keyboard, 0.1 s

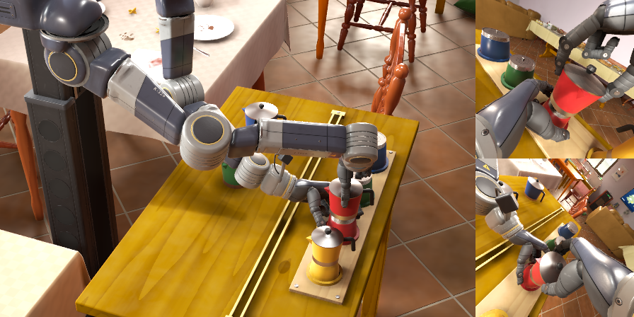R 240 1023 1298, 1 100 1, 14 -1 99, 64, tips 16 6 124, 24 85 125, 7 86 125, -10 43 55, -22 42 51. L 239 1117 1302, 53 48 -70, -79 0 -61, 84, tips 15 3 124, 24 -96 125, 6 -96 125, -10 -40 66, -22 -39 59. Base. Camera 1159, 0 59 81, 100 0 0

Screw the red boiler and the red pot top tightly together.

R> f1 x15
